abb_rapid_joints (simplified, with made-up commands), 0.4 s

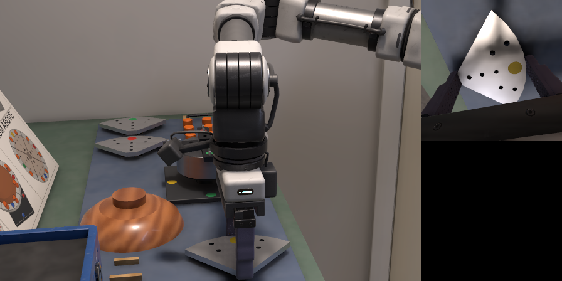R joints 26 98 -91 118 -84 85 83, 604 238 29, 1 0 -100, 15 -99 0, 88. Torso joints 570. Camera 589 959 446, 6 -94 -35, -100 -6 -3
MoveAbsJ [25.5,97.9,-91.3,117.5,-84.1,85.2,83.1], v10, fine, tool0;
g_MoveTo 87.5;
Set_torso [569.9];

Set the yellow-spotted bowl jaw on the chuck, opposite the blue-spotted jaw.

MoveAbsJ [26.1,98.9,-88.0,117.2,-81.6,87.6,81.4], v40, fine, tool0;
g_MoveTo 78.4;
